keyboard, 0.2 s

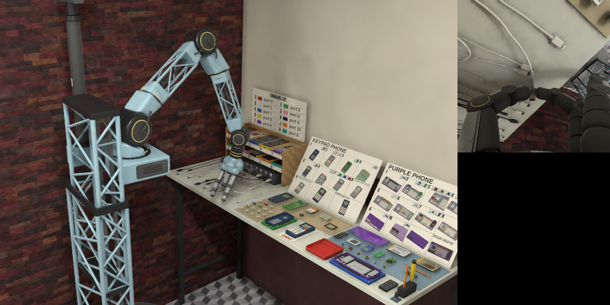R 8 1022 2308, -20 98 7, -41 -2 -91, 7, tips 0 -18 158, 30 111 168, 0 13 160, -30 100 173. Camera 1063, 0 34 94, 100 -1 0

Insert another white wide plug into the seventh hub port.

> d11 r18 w40 i1 e19 j1 x7 thumb 0 1 -1 index 0 -3 1 middle 0 -2 -1 ring 0 -4 2
